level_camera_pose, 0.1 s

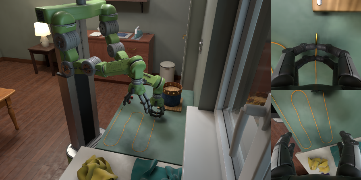R 9 647 967, 0 100 0, 84 0 -54, 126, tips 18 -74 147, 18 74 147, -18 74 147, -18 -74 147. L 140 826 1116, 0 100 -1, 96 0 -28, 0, tips 18 8 131, 18 -7 131, -18 -6 131, -18 6 131. Base. Camera 1638, 0 49 87, 100 0 0
R502662492500600500584500446126t500500500i500500500m500500500r500500500 L535707529500600499596500472000t500500500i500500500m500500500r500500500 B500500500

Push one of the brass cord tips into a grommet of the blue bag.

L535703529500600499596500472000t500492495i500512493m500513491r500487491
